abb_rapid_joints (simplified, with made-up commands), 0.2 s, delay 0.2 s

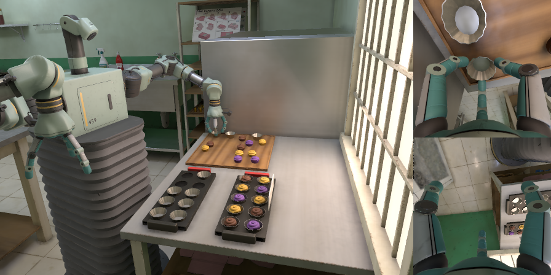R joints 114 69 -87 129 -114 131 127, 331 -320 279, 0 0 -100, 37 93 0, 142, tips 0 -82 147, 71 41 147, -71 41 147. L joints 69 106 -95 99 -108 75 -90, 215 642 38, 0 0 -100, 50 -87 1, 53, tips 0 33 147, 31 -18 147, -30 -17 147. Torso joints 339. Base. Camera 1075 -744 623, -52 78 -35, 84 54 -5
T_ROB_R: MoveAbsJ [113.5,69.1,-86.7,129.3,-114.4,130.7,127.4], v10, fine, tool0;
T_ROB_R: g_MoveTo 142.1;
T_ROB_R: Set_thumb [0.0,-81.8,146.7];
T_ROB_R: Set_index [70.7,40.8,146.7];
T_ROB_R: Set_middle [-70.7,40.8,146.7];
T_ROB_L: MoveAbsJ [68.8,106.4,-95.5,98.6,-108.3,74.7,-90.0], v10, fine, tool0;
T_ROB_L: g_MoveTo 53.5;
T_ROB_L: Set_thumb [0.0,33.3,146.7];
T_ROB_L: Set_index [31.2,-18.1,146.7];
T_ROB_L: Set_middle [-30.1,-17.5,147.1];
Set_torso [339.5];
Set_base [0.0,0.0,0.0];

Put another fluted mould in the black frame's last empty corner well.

T_ROB_L: g_MoveTo 37.4;
T_ROB_L: Set_thumb [0.0,28.3,145.7];
T_ROB_L: Set_index [24.2,-13.9,144.8];
T_ROB_L: Set_middle [-22.8,-13.4,145.0];
Set_base [0.1,0.0,0.0];
